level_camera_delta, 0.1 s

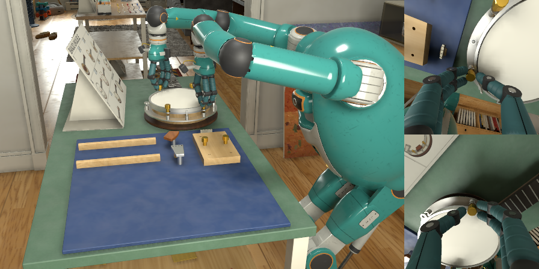R -150 480 1513, 0 100 -1, 48 1 88, 18, tips 0 -18 145, 12 17 146, -12 18 147. L 5 480 1343, 0 100 0, -48 0 88, 14, tips 0 16 145, 12 -15 146, -12 -15 146. Base. Camera 568, 0 41 91, 100 0 0

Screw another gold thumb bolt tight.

R501499499500445500499t500500500i500500500m500500500 L500500500500445500500t500500500i500500500m500500500
